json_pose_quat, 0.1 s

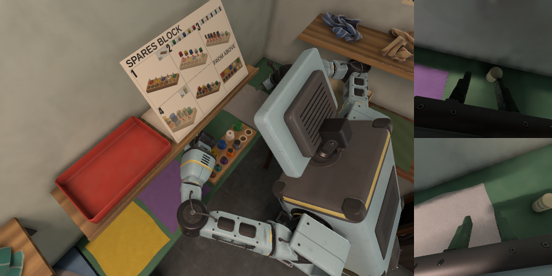R 549 -440 61, 60 -12 -79, -20 -98 0, 43. L 679 93 66, 65 -7 -76, -8 -100 1, 44. Base. Camera 235 456 969, 35 -41 -84, -82 -57 -6
{"right": {"position": [0.549, -0.440, 0.061], "rotation": [0.031, 0.942, -0.093, 0.322], "gripper": 0.043}, "left": {"position": [0.679, 0.093, 0.066], "rotation": [0.021, 0.938, -0.037, 0.345], "gripper": 0.044}, "base": [0.000, 0.000, 0.000]}

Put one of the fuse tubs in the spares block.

{"right": {"position": [0.538, -0.483, 0.065], "rotation": [0.034, 0.944, -0.104, 0.311]}, "left": {"position": [0.688, 0.073, 0.065]}}
